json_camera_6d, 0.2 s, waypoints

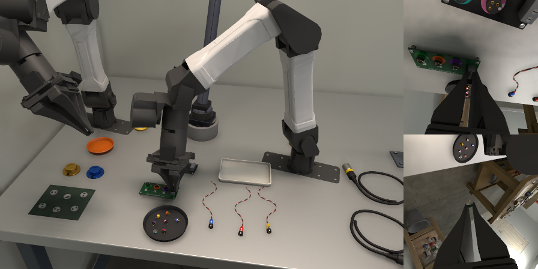R -218 -10 635, 58 81 7, 81 -58 -3, 7. L -65 123 784, -10 98 16, 98 13 -16, 9. Camera 563, 1 -83 -56
{"right": {"position": [-0.218, -0.010, 0.635], "rotation": [-0.019, -0.070, 0.997, 0.813, -0.582, -0.025], "gripper": 0.007}, "left": {"position": [-0.065, 0.123, 0.784], "rotation": [0.181, -0.140, 0.973, 0.978, 0.127, -0.164], "gripper": 0.009}}

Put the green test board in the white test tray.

{"right": {"position": [-0.218, -0.010, 0.635], "rotation": [-0.018, -0.071, 0.997, 0.813, -0.582, -0.027], "gripper": 0.004}, "left": {"position": [-0.065, 0.123, 0.784], "rotation": [0.181, -0.140, 0.974, 0.978, 0.128, -0.163], "gripper": 0.000}}
